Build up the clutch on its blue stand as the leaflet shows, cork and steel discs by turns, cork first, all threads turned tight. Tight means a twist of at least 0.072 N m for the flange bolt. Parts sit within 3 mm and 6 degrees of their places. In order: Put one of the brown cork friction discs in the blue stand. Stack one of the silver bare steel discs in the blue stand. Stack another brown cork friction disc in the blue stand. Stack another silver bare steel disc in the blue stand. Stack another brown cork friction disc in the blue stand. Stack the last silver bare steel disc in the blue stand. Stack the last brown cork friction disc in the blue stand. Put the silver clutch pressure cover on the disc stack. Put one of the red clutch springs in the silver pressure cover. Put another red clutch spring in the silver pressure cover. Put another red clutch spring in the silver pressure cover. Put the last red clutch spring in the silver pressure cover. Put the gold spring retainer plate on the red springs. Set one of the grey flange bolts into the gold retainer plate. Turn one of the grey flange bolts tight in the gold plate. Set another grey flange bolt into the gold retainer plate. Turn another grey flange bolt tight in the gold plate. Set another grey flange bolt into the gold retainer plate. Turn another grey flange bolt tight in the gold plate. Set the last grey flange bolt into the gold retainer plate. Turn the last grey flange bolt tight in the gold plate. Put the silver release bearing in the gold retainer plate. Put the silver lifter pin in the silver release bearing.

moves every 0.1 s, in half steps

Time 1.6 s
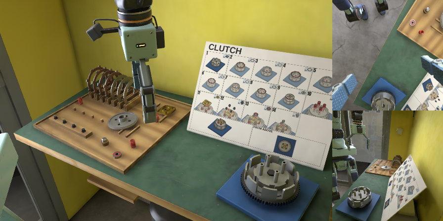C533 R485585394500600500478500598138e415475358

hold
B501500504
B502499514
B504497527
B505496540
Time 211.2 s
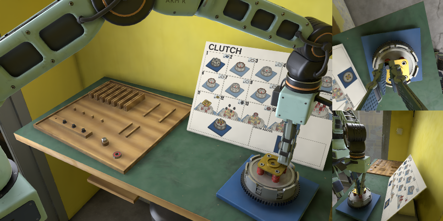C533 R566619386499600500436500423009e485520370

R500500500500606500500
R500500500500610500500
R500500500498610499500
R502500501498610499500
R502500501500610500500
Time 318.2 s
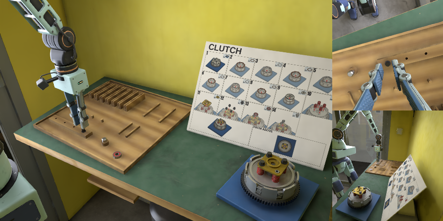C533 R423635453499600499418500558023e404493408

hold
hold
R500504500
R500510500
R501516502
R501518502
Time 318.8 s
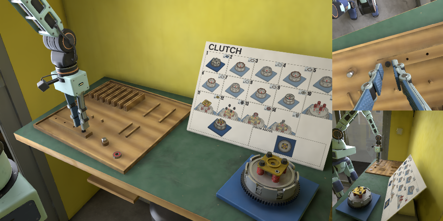C533 R423637453500600499418500558023e404494409

R500520500
R500518500
R500512500
R500506500
hold
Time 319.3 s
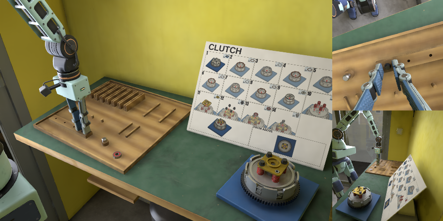C533 R423641454499600499418500558023e405496412

hold
R500500500502500501477
hold
hold
hold
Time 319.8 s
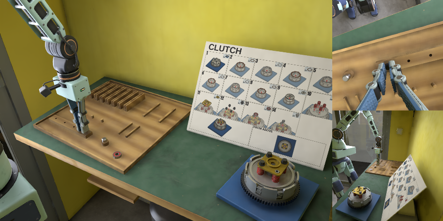C533 R423641453499600500418499558010e405496412

hold
hold
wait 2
R500498500
R500496500
R500490500
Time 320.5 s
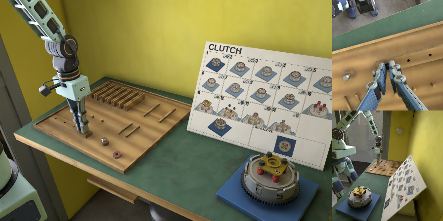C533 R423640454499600500418499558009e405495411

R500482500
R501468498
R505454497
R517446492498498499500
R532446484498492499500
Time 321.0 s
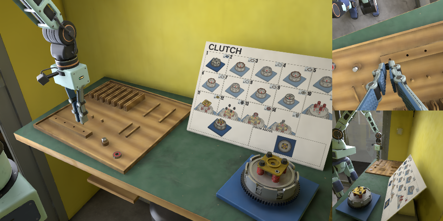C533 R426629452499600500417500556009e405490405

R552456471500486500500
R570466460500484500500
R582476453498482499500
R587480450498480499500
R590482449500478500500e534490475
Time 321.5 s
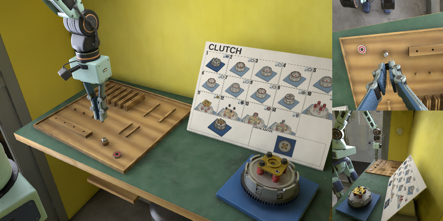C533 R447621441499600500409499541009e415484394

R590480449500478500500e532492476
R589480451499478498500
R592482450499478498500
R592482450498478499500
R592482448498478499500
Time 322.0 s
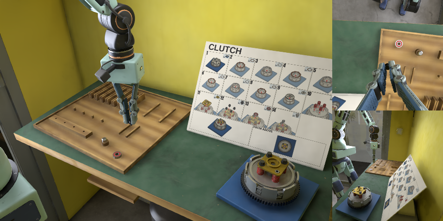C533 R472616427499600500402499521009e425482388

R590482449501478498500
R590482447501478498500
R590482449499480498500
R590484449498480499500
R592488450500478500500
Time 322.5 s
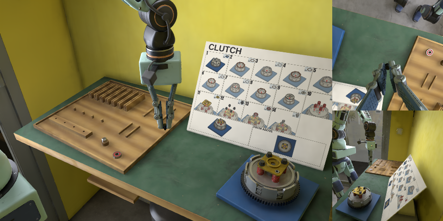C533 R497611413499600500400499501009e436484383

R592492450500478500500
R590496449501478498500
R590498447499478498500
R592498448499480498500e554526495
R592498448501478498500e556530493
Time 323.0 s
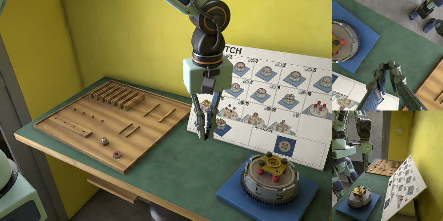C533 R522610399499600500402499480009e451490381

R592500450501478498500
R593498446501478498500
R592498448501478498500
R589500451501480498500
R582506453501482498500
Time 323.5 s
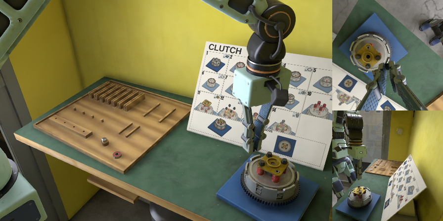C533 R545609386499600500408499462009e468500375

R572514459501484498500
R557520469501490498500
R537524480501494498500
R522522490
R510516495
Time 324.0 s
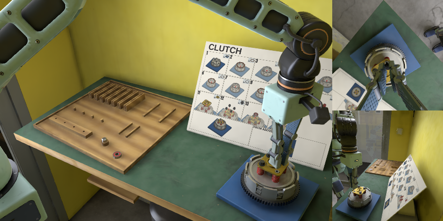C533 R559615378500600501411500454009e478511371

R502508499498500499500
hold
hold
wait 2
R501502502
R501504502
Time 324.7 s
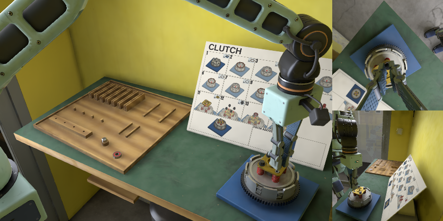C533 R559616378500600500411500453009e479511372

R501504502
R500502500
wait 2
R500500500
hold
R500502500
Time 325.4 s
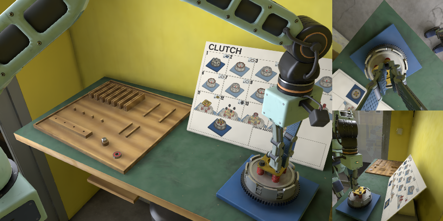C533 R559616379500600500411500454009e479512372

R500504500
R500506500
R500508500
R500510500
R500512500
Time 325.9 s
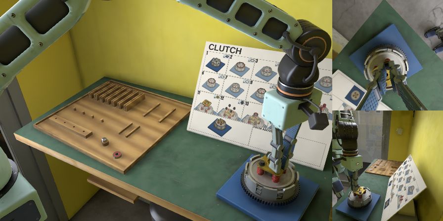C533 R559619379500600500411500453009e480513372

R500512500
R500500500
hold
hold
hold
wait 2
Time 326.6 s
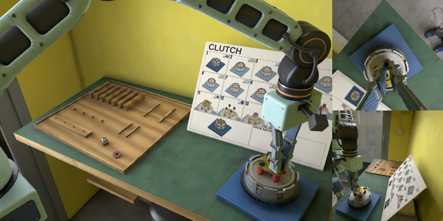C533 R559619378500600500411500454009e480513372

R500500500500546500500
R500500500500592500500
R500500500500606500500
R500500500500606500500
R500500500500608500500
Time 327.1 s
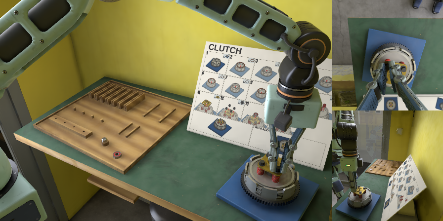C533 R559619378499600500404499526009e479514376

R500500500498608499500
R500500500498608499500e494512534
R500500500498610499500
R502500501498608499500
R502500501498610499500
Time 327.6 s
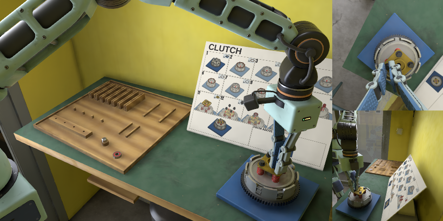C533 R559619379499600500483500599009e478517384

R502500501499608498500
R502500501499606498500
R502500501500608500500e497518526
R502500501500608500500
R502500501499608498500
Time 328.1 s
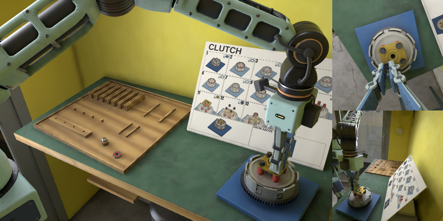C533 R559619379499600500576500565009e477521390

R502500501499608498500
R502500501498608499500
R502500501500608500500e498522520
R502500501499608498500
R502500501498608499500
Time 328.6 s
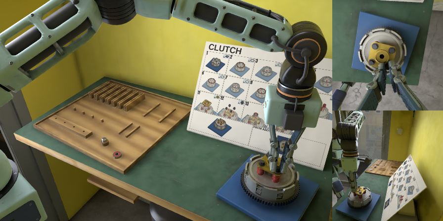C533 R559619379499600500595500468009e477526395

R502500501498610499500
R500500500499600498500
R500500500501562498500
hold
R502500501500502500500
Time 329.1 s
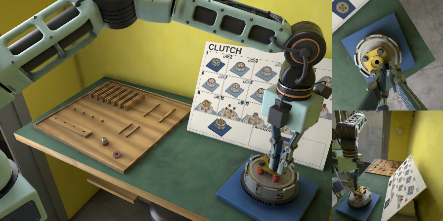C533 R559619379500600500561500421009e476529398

hold
hold
R500500500500500500510
R500500500500500500509
hold
hold
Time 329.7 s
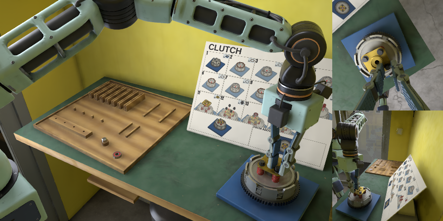C533 R560619379500600500561500421018e476529398

R500500500500494500500
R500500500500456500500e500498500
R500500500500414500500
R500502500500396500500
R501500498500394500500
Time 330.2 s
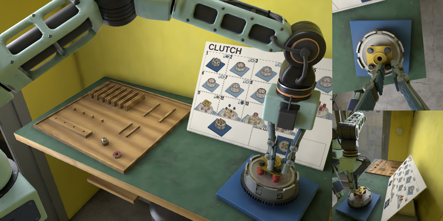C533 R560619379500600500593500463018e477526396

R501500498502396501500
R500500500502394501500e503486484
R500500500500394500500
R499500502500392500500
R500500500500392500500
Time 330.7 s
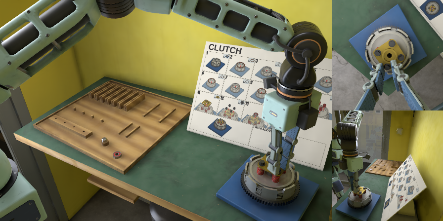C533 R559619379500600500581500558018e477522391

R501498498500394500500
R500500500500396500500
R498500499500394500500e503490484
R500500500500394500500
R500500500500396500500
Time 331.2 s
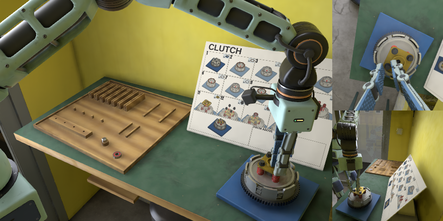C533 R559619379500600500494500600018e478518385

R500500500500394500500
R500500500500394500500
R500500500500394500500
R500500500500396500500
R500500500500394500500
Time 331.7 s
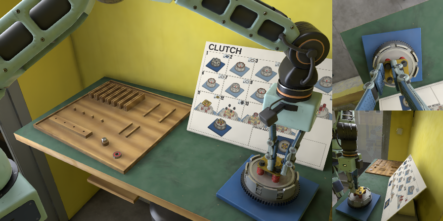C533 R559619379500600500412500548018e479514378

R500500500500394500500e504494480
R500500500500394500500
R500500500500394500500
R500500500500396500500
R500500500500394500500
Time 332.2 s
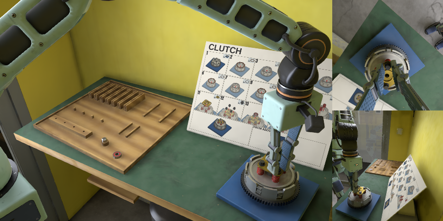C533 R559619379500600500412500452018e480513371

R500500500500394500500
R500500500500404500500
R500500500500440500500
R500500500500478500500
hold
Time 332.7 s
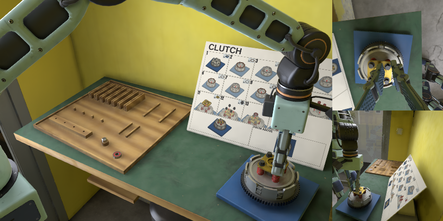C533 R559619379500600500462500407018e481512366

hold
R500500500500502500489
hold
hold
hold
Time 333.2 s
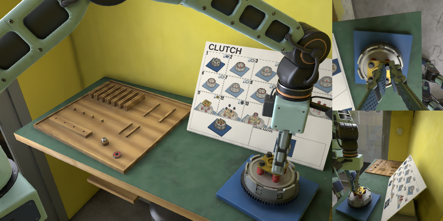C533 R559619378500600500462500407009e481512366

hold
R500500500500500500497
R500500500500508500497
R500500500500544500497
R500500500500584500500e496504528
